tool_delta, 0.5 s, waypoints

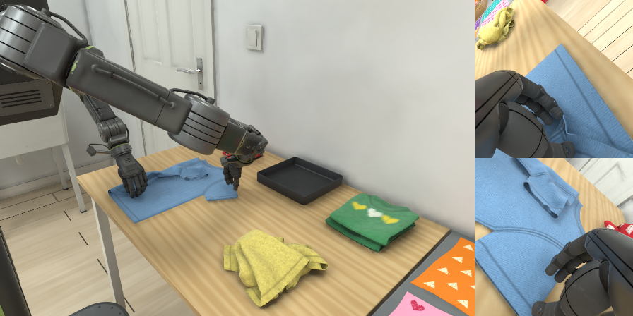R -20 513 920, 0 100 0, -43 0 90, 30, tips 12 18 104, 17 60 105, 3 61 105, -11 61 102, -24 63 92. L -335 533 909, 0 100 0, -68 0 74, 28, tips 13 -20 104, 18 -59 105, 3 -60 105, -10 -59 103, -23 -60 92. Base. Camera 1311, 0 42 91, 100 1 0

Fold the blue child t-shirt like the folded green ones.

R500500500t500500500m500500500r500500500l500500500 L500506500500500500486t500494500i500509500m500510500r500508500l500508500 B500500500
